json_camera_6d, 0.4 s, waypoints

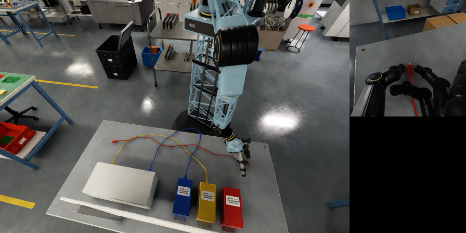R 444 254 899, 65 73 23, -55 65 -52, 20, tips 0 -17 176, 30 127 155, 0 26 178, -30 -26 136. Base. Camera 1712, -2 -63 -78
{"arm": {"position": [0.444, 0.254, 0.899], "rotation": [0.527, -0.209, -0.824, -0.551, 0.654, -0.519], "gripper": 0.020, "thumb": [0.000, -0.017, 0.176], "index": [0.030, 0.127, 0.155], "middle": [0.000, 0.026, 0.178], "ring": [-0.030, -0.026, 0.136]}, "base": [0.000, 0.000, 0.000]}

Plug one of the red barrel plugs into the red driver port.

{"arm": {"position": [0.446, 0.271, 0.911], "rotation": [0.527, -0.209, -0.824, -0.551, 0.654, -0.519], "gripper": 0.020, "thumb": [0.000, -0.016, 0.175], "index": [0.030, 0.127, 0.154], "middle": [0.000, 0.025, 0.178], "ring": [-0.030, -0.026, 0.128]}, "base": [0.000, 0.000, 0.000]}
